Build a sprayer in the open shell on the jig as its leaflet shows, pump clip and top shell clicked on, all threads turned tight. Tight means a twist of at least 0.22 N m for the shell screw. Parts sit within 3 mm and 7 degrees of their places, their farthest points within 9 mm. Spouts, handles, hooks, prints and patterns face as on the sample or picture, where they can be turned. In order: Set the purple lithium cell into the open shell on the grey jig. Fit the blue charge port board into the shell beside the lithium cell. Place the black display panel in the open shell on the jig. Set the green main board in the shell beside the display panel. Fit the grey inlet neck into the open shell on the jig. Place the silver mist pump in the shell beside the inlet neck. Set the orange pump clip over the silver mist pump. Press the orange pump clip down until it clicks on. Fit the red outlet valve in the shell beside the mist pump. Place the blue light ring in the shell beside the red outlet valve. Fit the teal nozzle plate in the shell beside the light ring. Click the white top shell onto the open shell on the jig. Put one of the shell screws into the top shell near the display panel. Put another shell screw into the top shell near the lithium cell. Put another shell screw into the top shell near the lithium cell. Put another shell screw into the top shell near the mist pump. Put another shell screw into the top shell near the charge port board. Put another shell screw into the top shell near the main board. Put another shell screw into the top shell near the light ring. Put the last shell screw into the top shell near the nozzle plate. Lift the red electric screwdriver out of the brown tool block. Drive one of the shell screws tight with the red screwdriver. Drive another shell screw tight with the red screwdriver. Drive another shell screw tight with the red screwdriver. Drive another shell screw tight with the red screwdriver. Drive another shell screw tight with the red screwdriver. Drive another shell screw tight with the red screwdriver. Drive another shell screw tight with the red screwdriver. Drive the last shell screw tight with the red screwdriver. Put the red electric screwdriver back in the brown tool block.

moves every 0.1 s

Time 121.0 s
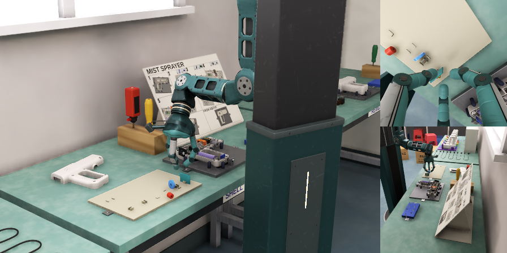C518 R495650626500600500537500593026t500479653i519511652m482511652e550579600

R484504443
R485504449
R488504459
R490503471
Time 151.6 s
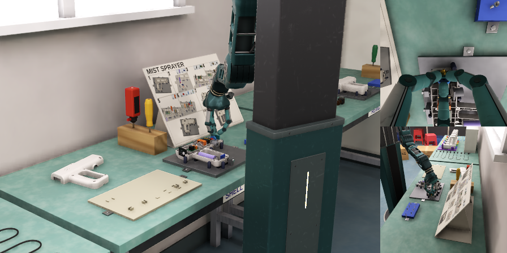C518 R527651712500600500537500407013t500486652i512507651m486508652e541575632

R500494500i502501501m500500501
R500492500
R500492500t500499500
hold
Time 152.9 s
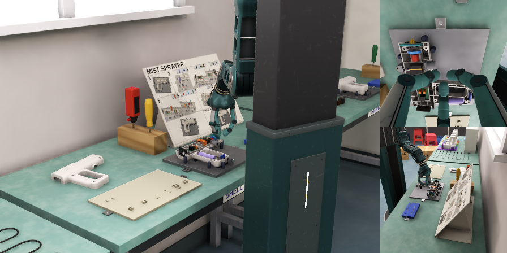C518 R531644688500600497537497407015t500484652i513508652m486508653e544580608

R508493445496500499500
R507494449
R506494455497500500500
R505496465
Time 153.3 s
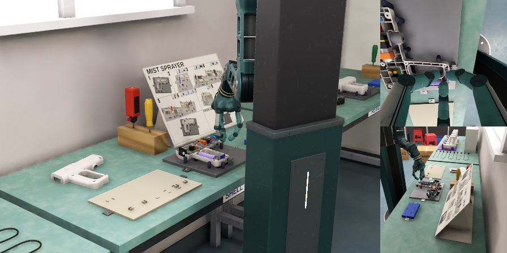C518 R534641667501600493537493407015t500484652i513508652m486508653e546578589

R504497476
R502499488
hold
R500500500
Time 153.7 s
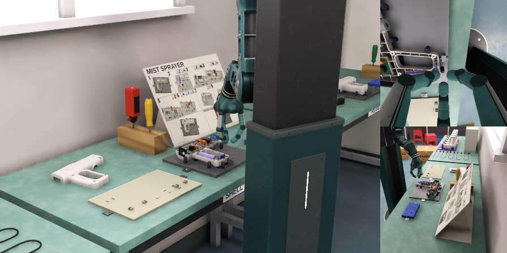C518 R535640660501600492537492407015t500484652i513508652m486508653e546577583

hold
B501500501
B506500509
B515500525
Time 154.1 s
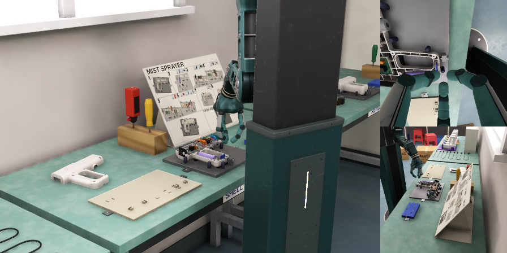C518 R535640661501600492537492408015t500484652i513508652m486508653e546577584

B526501544
R497501502 B535502559
R496501503499499499500 B542503568
B544503570
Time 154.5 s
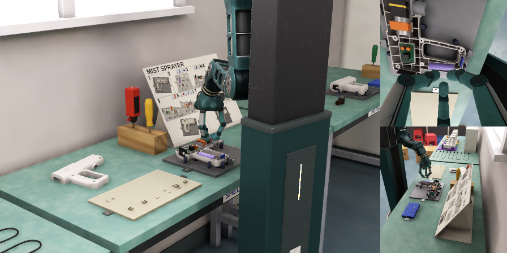C518 R516640667502600492551492414015t500484652i513508652m486508653e539577593

R499500500 B542503567
B537502559
B529501546
B519501530
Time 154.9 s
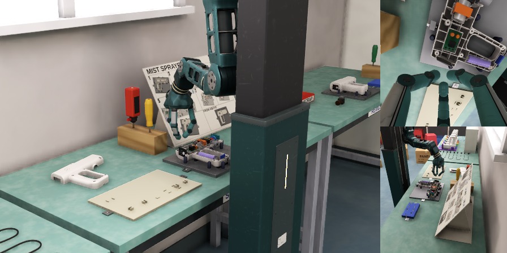C518 R493640672505600492565491425015t500484652i513508652m486508653e529577603

R502500499
R503500500
R503499499
hold
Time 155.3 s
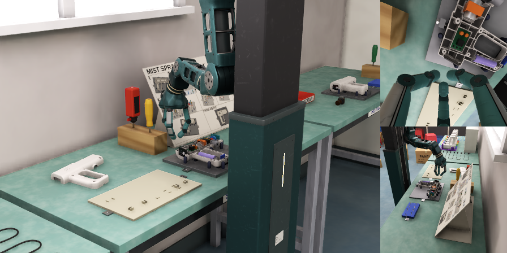C518 R491640672505600492567491426015t500484652i513508652m486508653e527577604

R499500500500501500500
hold
hold
hold
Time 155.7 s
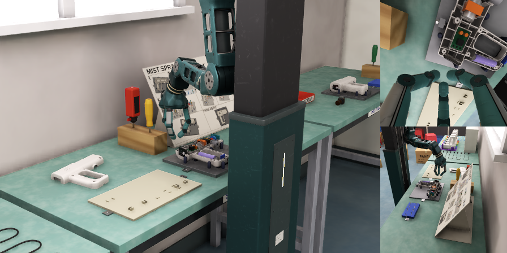C518 R490641672505600492566491426015t500484652i513508652m486508653e528577604

hold
R490501496500494501500t500497500i503502500m497502500
R476503492500488501500t500491500i508505500m492505500
R460504488499481501500t500486500i512507500m488507500
